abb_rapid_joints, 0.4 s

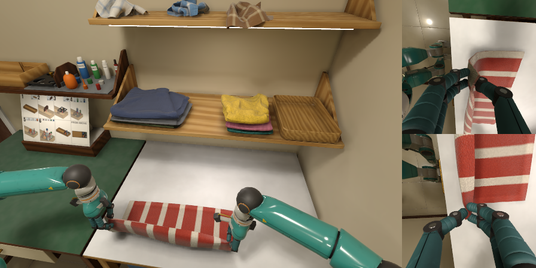R joints 94 95 -62 131 -77 79 -121, 390 -258 887, 0 12 -99, 100 -1 0, 0, tips 0 -10 145, 12 4 146, -12 3 146. L joints 103 82 -61 132 -75 85 75, 380 180 917, -2 -12 -99, 100 1 -2, 0, tips 0 10 146, 12 -6 147, -12 -6 148. Torso joints 386. Base. Camera 38 -206 1601, 79 12 -60, 14 -99 -1
T_ROB_R: MoveAbsJ [93.8,95.5,-62.0,131.1,-77.1,78.8,-120.6], vmax, fine, tool0;
T_ROB_R: g_MoveTo 0.0;
T_ROB_R: Set_thumb [0.0,-10.2,145.0];
T_ROB_R: Set_index [11.5,3.7,145.7];
T_ROB_R: Set_middle [-11.5,3.0,145.8];
T_ROB_L: MoveAbsJ [103.0,82.1,-61.3,132.0,-74.7,84.9,75.5], vmax, fine, tool0;
T_ROB_L: g_MoveTo 0.0;
T_ROB_L: Set_thumb [0.0,9.5,146.4];
T_ROB_L: Set_index [11.5,-6.2,147.2];
T_ROB_L: Set_middle [-11.5,-5.9,147.5];
Set_torso [386.3];
Set_base [0.0,0.0,0.0];

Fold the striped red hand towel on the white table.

T_ROB_R: MoveAbsJ [98.0,90.6,-65.0,125.0,-78.6,82.1,-121.4], vmax, fine, tool0;
T_ROB_R: Set_thumb [0.0,16.8,129.3];
T_ROB_R: Set_index [11.5,-16.5,134.2];
T_ROB_R: Set_middle [-11.5,-17.2,134.6];
T_ROB_L: MoveAbsJ [105.2,79.0,-63.6,123.8,-74.4,87.6,70.7], vmax, fine, tool0;
T_ROB_L: Set_thumb [0.0,-21.9,127.0];
T_ROB_L: Set_index [11.5,17.2,133.9];
T_ROB_L: Set_middle [-11.5,18.6,133.2];
Set_torso [383.8];
